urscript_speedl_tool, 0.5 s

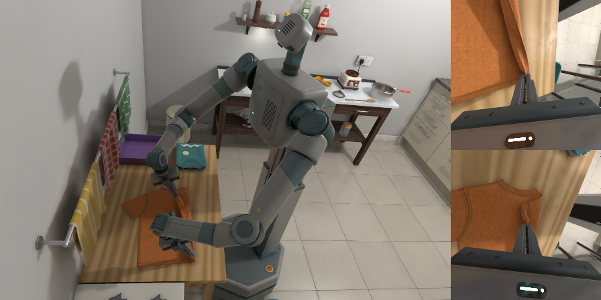R -95 1159 983, 35 94 7, 92 -35 16, 3. L 8 1195 687, 46 88 9, 87 -47 16, 3. Base. Camera 1238, 9 65 76, 99 -13 0

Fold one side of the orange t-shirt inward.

speedl(in_tool([0.001, -0.067, 0.047, -0.11, 0.00, 0.00]), a=5) # right
rq_move(255) # right
speedl(in_tool([0.000, -0.013, 0.022, -0.17, 0.00, -0.01]), a=5) # left
rq_move(255) # left
set_base([0.000, 0.000, 0.000])
